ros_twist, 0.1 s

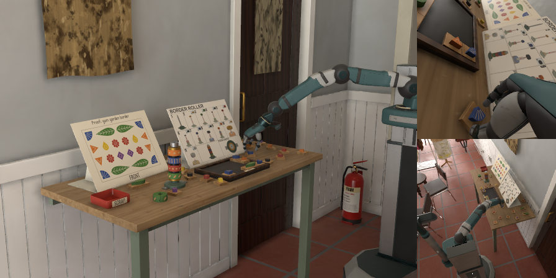R 533 -601 40, -11 -16 -98, 79 -61 1, 25, tips 15 19 124, 15 73 126, 7 43 74. Base. Camera 2581 893 674, -74 -64 -23, -66 75 0

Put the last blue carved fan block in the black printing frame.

twist: {linear: {x: -0.003, y: -0.008, z: -0.026}, angular: {x: 0.00, y: 0.00, z: 0.00}}
gripper: {position: 0.022}
thumb: {thumb_x: 0.000, thumb_y: -0.018, thumb_z: 0.000}
index: {index_x: 0.000, index_y: 0.000, index_z: 0.000}
middle: {middle_x: 0.000, middle_y: 0.000, middle_z: 0.000}
cmd_vel: {linear: {x: 0.000, y: 0.000}, angular: {z: 0.00}}
